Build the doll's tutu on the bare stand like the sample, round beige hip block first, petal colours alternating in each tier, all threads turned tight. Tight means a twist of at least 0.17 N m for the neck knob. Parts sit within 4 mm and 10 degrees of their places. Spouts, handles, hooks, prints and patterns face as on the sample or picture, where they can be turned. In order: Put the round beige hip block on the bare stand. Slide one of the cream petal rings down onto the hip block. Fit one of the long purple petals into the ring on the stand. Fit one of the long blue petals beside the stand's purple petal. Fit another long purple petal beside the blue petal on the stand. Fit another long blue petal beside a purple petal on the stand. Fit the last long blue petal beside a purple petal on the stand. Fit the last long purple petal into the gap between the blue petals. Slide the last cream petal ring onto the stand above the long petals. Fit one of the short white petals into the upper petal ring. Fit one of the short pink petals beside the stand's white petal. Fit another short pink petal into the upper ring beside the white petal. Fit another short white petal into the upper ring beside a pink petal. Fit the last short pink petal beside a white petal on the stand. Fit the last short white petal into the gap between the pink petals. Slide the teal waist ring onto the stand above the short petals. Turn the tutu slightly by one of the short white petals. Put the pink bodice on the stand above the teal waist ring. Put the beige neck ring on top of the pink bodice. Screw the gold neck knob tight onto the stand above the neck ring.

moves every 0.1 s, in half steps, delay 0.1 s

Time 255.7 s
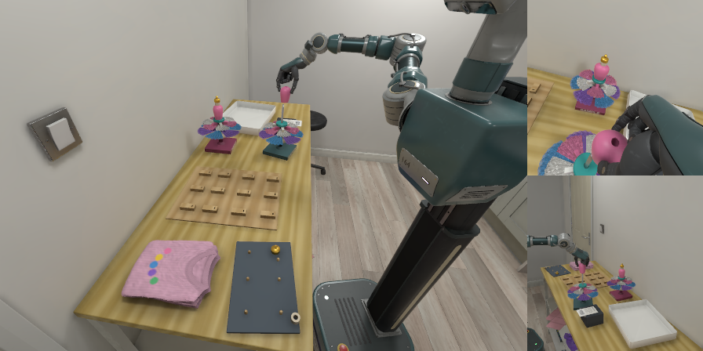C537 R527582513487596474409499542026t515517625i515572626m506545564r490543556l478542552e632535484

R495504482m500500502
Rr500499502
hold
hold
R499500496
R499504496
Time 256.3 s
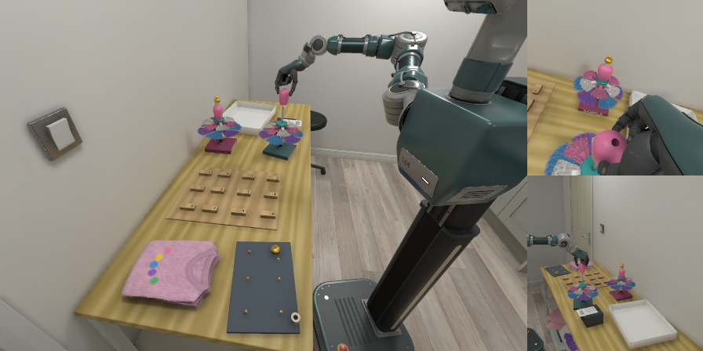C537 R526583512486596475410499543027t514516624i515572626m506545566r490542559l479541553e632534484

R500508497
R499510498
R500510497
R500510497
R502506499
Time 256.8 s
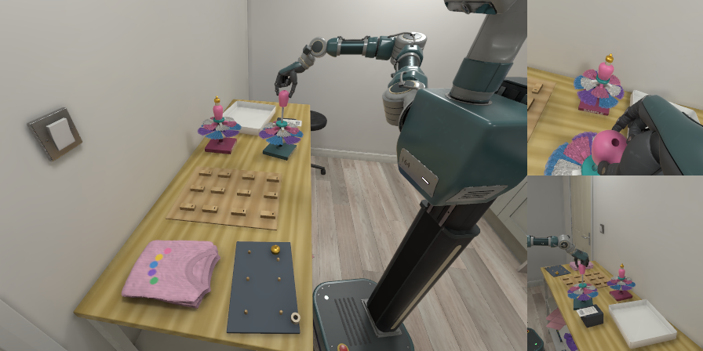C537 R526586511486596474409499543027t514516624i515572626m506545566r490542559l479541553e632535484

hold
hold
hold
R499514496
R499530496
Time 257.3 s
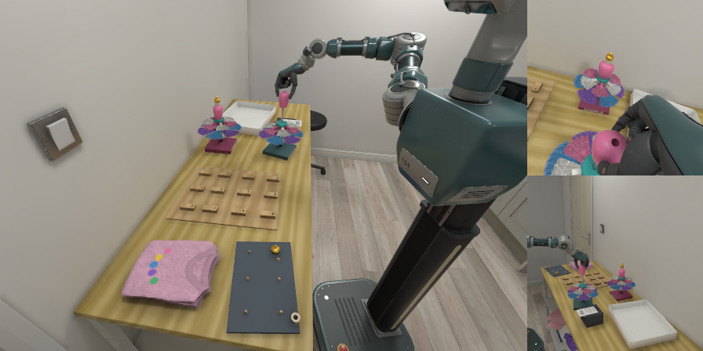C537 R526587511486596475410498543027t514516624i515572626m506545566r490542559l479541553e632535484

R499552498
R500564500t501508499r500500499
R500566497
R499558496
R499542496
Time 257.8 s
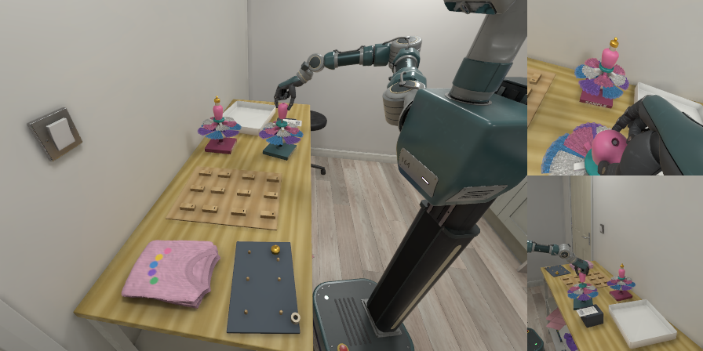C537 R526602511486596474409498542026t515517624i515572626m506545566r490542558l479541553e630538486

R500524497
R500510497t500506500r500500501
R500502497
Rm500500501l500500501
Ri501494499
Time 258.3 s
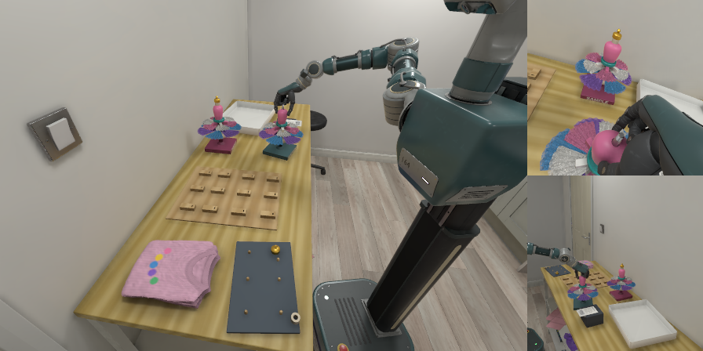C537 R526606511486596475409498542027t514516625i515572626m506545566r490542559l479541553e629539486

Rt501504499i501496499
Rt500501500i500499500
Rt500499500i500501500m500500499l500500499
Rt500499500
Rt500498500i500502500
Rt500497500i500502500
Rt500495500i500507500m500500501r500500501l501500501
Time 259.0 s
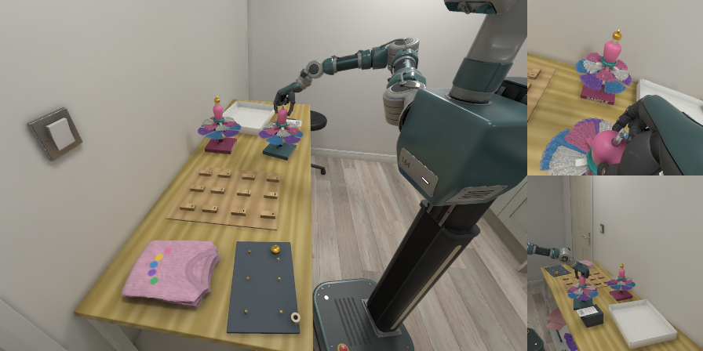C537 R526606511486596475409499542030t514514625i515575626m506544566r490542559l478541553e629539486

Ri500508500m500499505r500500502l501499504
Rt500499500i500506500m500500506
Rt501501500m500500506r500500502l500499504
R500496497m500500504r500500502
R500482497l500500502
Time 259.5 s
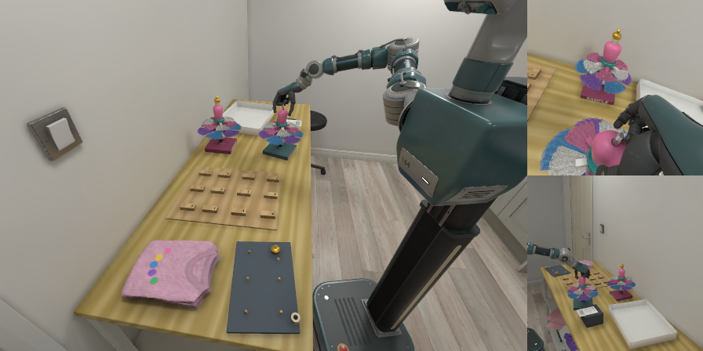C537 R526606511486596475409499542036t515511625i515582626m506544573r490541562l479539558e630539486

R500464497r500500502
R501444487m500500501r500500502l500500501
R500440468e506476491
R490466429500496500500r500499501e505468489
R477504394502492499500r500499501
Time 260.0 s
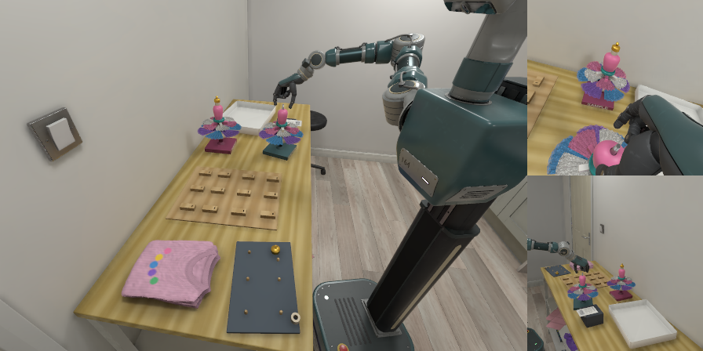C537 R525595505487596475409498542036t515512625i515582626m506544574r490541565l478539559e632533484

R469526375502490499500
R468530374502488499500
R468530374500486500500r500500501
R469530373500486500500
R471528374502486499500e444504517
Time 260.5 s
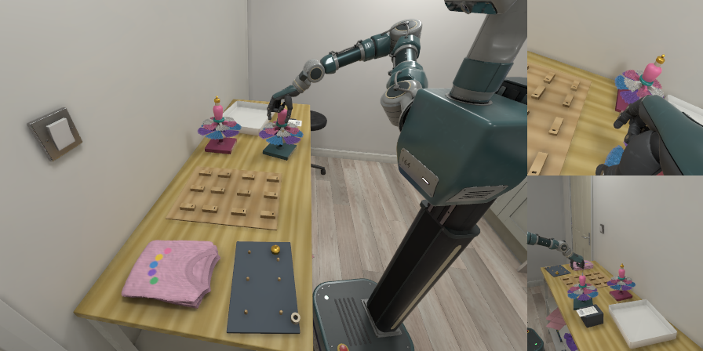C537 R518601477490596475405498533036t515512625i515582626m506544574r490540566l478539559e625526484

R472528373502486499500e442532526
R471528374502486499500
R471530374502486499500
R471528374502486499500
R472528376502486499500
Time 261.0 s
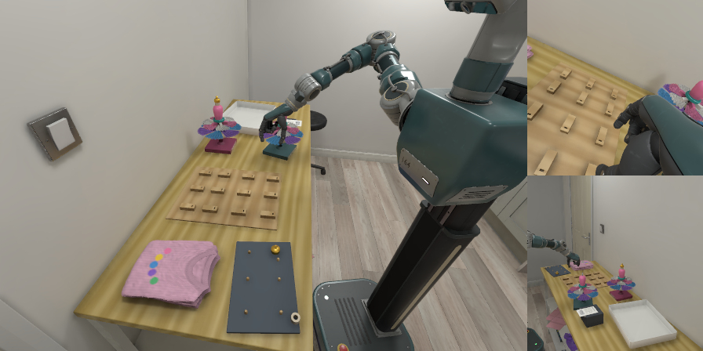C537 R511609445494597476402499520036t515512625i515582626m506544574r490540566l478539559e608535490

R475528376503486500500
R479528376503486500500
R487528373503486500500
R498528372502486499500
R510528371502486499500e400600455
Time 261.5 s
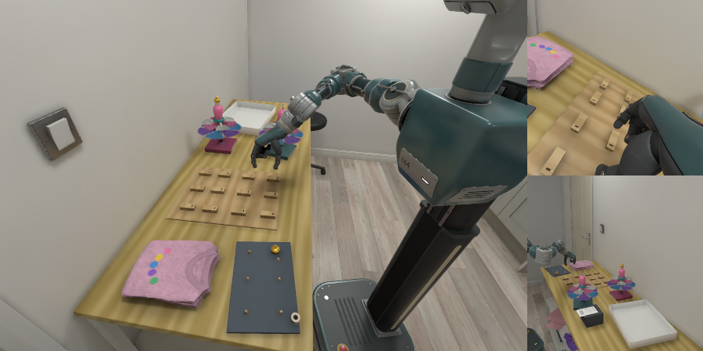C537 R505617409498597477400499507036t515512625i515582626m506544574r490540566l478539559e576570489

R518528373503484500500e407592443
R524528374503484500500
R525528375502486499500
R524528374502486499500
R524528374503486500500
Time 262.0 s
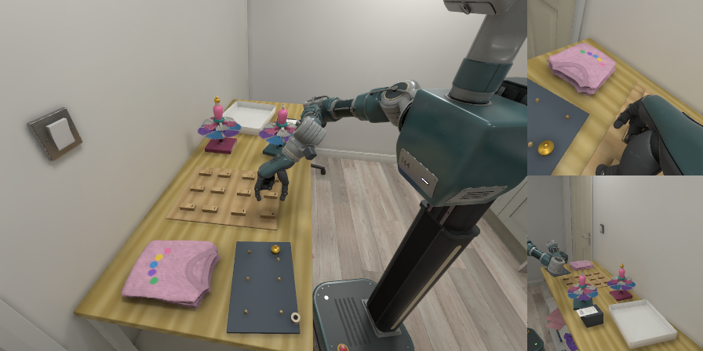C537 R510625377501598479400500494036t515512625i515582626m506544574r490540566l478539559e552593468

R524528374503486500500e436562394
R524528374501486502500e445550390
R524528374501486502500e454542388
R525528375503486500500e461538385
R524528374503486500500e470532384
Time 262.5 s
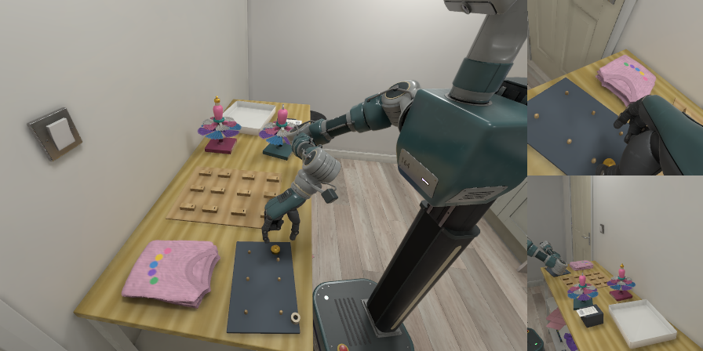C537 R516632345503598482402500481036t515512625i515582626m506544574r490540566l478539559e538607438

R525528375502488499500e479526386
R526530380500490500500e488522392
R522532392500494500500e495518401
R515532421
R510528454
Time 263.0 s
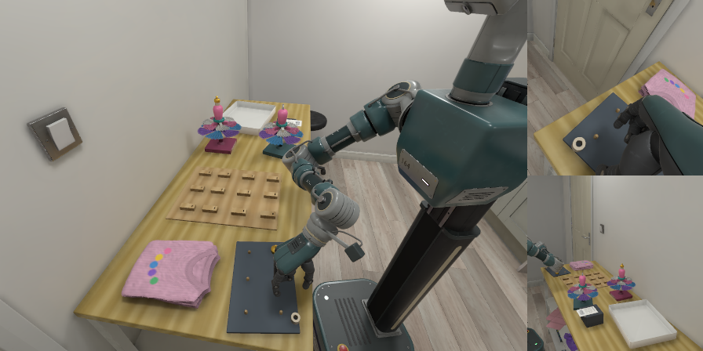C537 R521640316505599484404500474036t515512625i515582626m506544574r490540566l478539559e535612412

R505518482
R502506496
hold
hold
R502500499
